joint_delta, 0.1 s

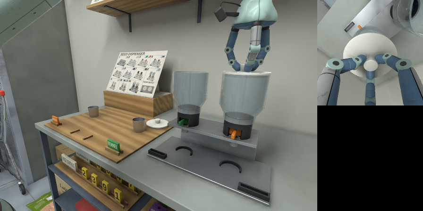R joints 39 37 46 7 88 -58, 490 -378 302, 5 0 -100, 94 33 5, 19, tips 0 -17 145, 16 10 146, -15 9 146. Torso joints 276. Base. Camera 18 -429 311, 80 54 -26, 56 -83 0

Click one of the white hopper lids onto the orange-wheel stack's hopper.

R499505512500487500485t500519489i474485482m525485483
